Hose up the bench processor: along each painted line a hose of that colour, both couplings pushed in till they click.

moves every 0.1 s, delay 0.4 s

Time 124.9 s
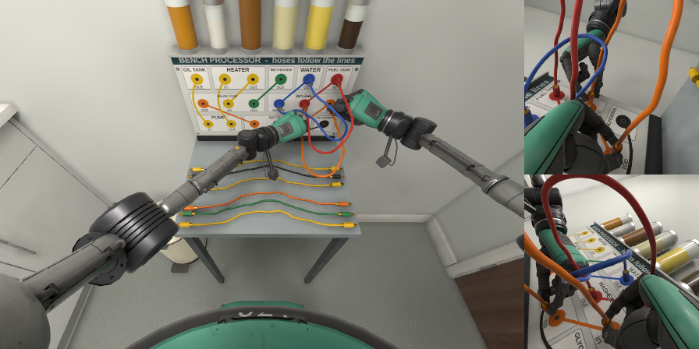C554 R552600383454553571429430507001t511536624i516559626m507545564r490543556l478542552e601568270 L530620384539561569418558495001t513465625i516443626m507455562r489457556l478458551e449581283 E500550

R499500504 L501499505
R500500503 L501499504
hold
Rt502510497i501491497
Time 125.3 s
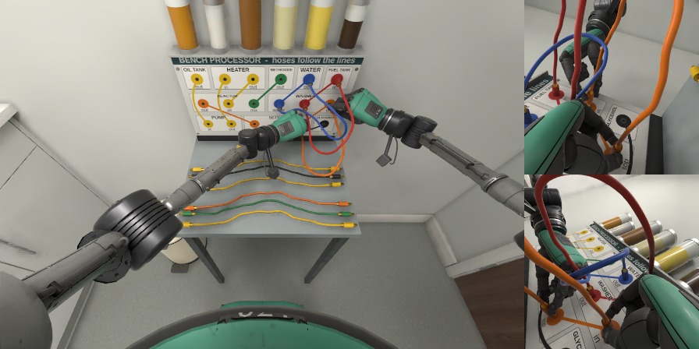C554 R552600384454553571429430507001t511536624i516559626m507545564r490543556l478542552e600568272 L531620385539561569419558495001t513465625i516443626m507455562r489457556l478458551e452579284 E500550

Rt502511497i501490497
Rt503513496i502488496m500500499l500500499
Rt503517494i502485494 Lt504477492i504521492e499494505
R500500503t504521492i503481492 L500500504t503475491i504522490
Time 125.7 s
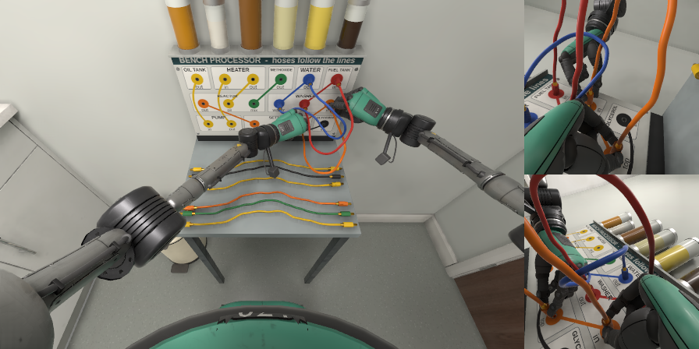C554 R552600385454553571429430507001t511536624i516559626m507545564r490543556l478542552e599568273 L531620386539561569418558495001t514466625i516443626m507455562r489457556l478458551e452579285 E500550

R500500505t504524491i503479491 L499501506t504475490i505523490
R500501507 L499501508t503474490
R499501509 L499501510
R499501510t504523491 L498501512
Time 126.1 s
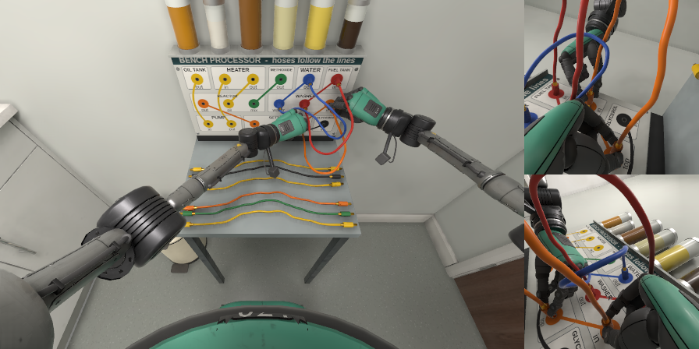C554 R552600385454553571429430507001t511536624i516558625m507545563r490543556l478542551e599568273 L531620386539561569418558495001t514466625i516443626m507455562r489457556l478458551e452578285 E500550

R499502510 L498502512
L497501511
L497501510e501490508
R500501504 L498501506
